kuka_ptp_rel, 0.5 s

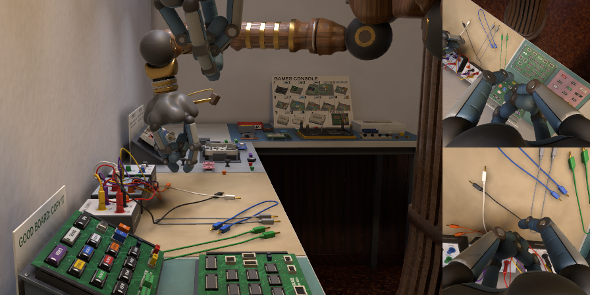R joints 28 92 -96 102 100 -88 27, 604 -32 118, -17 -2 -99, 67 73 -13, 0, tips 0 20 148, 20 0 179, 0 -24 107, -20 0 179. L joints 74 108 -79 104 132 -97 22, 542 365 366, -23 -29 -93, -95 25 15, 0, tips 0 -20 148, 20 0 179, 0 24 108, -20 0 179. Torso joints 301. Base. Camera 581 1174 383, -6 -98 -18, -100 6 0

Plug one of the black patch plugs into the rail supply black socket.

R: PTP_REL {A1 -1.92, A2 -3.80, A3 -7.91, A4 -3.12, A5 5.07, A6 -7.90, A7 -4.41}
R: SET_thumb({thumb_x 0.0, thumb_y 0.6, thumb_z 1.4})
L: PTP_REL {A1 0.00, A2 0.06, A3 0.07, A4 -0.04, A5 0.07, A6 -0.06, A7 0.01}
L: SET_thumb({thumb_x 0.0, thumb_y -0.6, thumb_z 1.1})
SET_torso({t1 -0.9})
